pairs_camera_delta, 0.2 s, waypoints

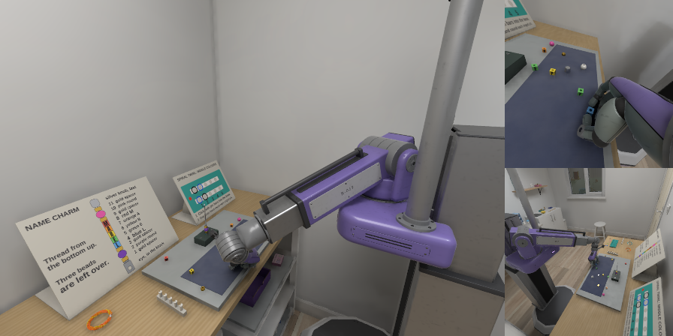R -47 341 844, -28 79 54, 70 -22 68, 5, tips 17 31 104, 18 65 105, 6 36 87, -9 31 78, -19 32 71. Camera 1398, 0 -95 -30

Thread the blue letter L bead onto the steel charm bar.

position x=+0 y=+0 z=+0 rotation rx=+0.1 ry=-0.7 rz=-0.2 grip=-5 thumb thumb_x=+0 thumb_y=+5 thumb_z=+0 index index_x=+0 index_y=-5 index_z=-1 middle middle_x=+0 middle_y=+0 middle_z=+0 ring ring_x=+0 ring_y=+0 ring_z=+0 little little_x=+0 little_y=+0 little_z=+0
